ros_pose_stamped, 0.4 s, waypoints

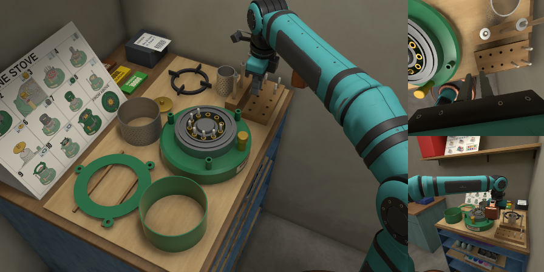R 372 -539 149, 1 1 -100, -25 -97 -1, 17. Camera 366 248 827, 13 -64 -75, -98 -20 0
pose: {position: {x: 0.3718, y: -0.5391, z: 0.1492}, orientation: {x: -0.992, y: 0.127, z: -0.004, w: 0.004}}
gripper: {position: 0.0174}

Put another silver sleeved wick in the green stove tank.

pose: {position: {x: 0.3188, y: -0.6401, z: 0.1077}, orientation: {x: -0.992, y: 0.128, z: -0.002, w: 0.000}}
